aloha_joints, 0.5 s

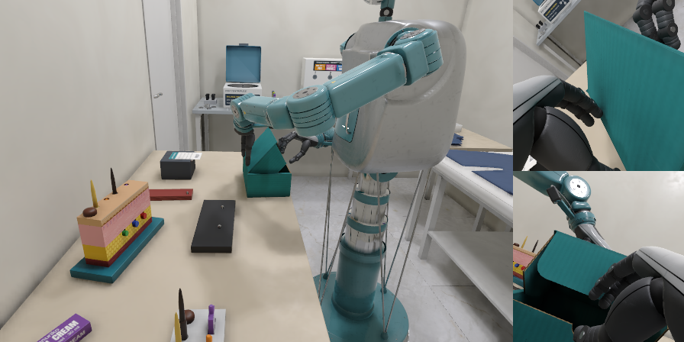R joints -36 8 -22 121 -11 6 23, 306 -50 908, 61 50 -62, 71 0 70, 34, tips 15 22 124, 21 71 125, 4 71 125. L joints 69 24 -85 87 86 -50 -31, 450 -5 915, 0 -2 -100, -6 100 -2, 70, tips 15 -4 125, 21 -90 125, 5 -89 125. Torso joints 369. Base. Camera 451 1059 1293, -3 -93 -37, -100 2 3
[1.213, 0.420, -1.475, 1.521, 1.496, -0.869, -0.541, 0.73, 0.015, -0.004, 0.125, 0.021, -0.090, 0.125, 0.005, -0.089, 0.125, -0.628, 0.147, -0.388, 2.114, -0.185, 0.097, 0.401, 0.36, 0.015, 0.022, 0.124, 0.021, 0.071, 0.125, 0.004, 0.071, 0.125, 0.369, 0.000, 0.000, 0.000]

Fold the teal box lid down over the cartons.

[1.189, 0.409, -1.490, 1.501, 1.479, -0.859, -0.555, 0.72, 0.015, -0.004, 0.125, 0.023, -0.088, 0.126, 0.005, -0.089, 0.125, -0.665, 0.204, -0.357, 2.190, -0.161, 0.076, 0.425, 0.38, 0.015, 0.022, 0.124, 0.022, 0.071, 0.125, 0.004, 0.076, 0.125, 0.368, 0.000, 0.000, 0.000]
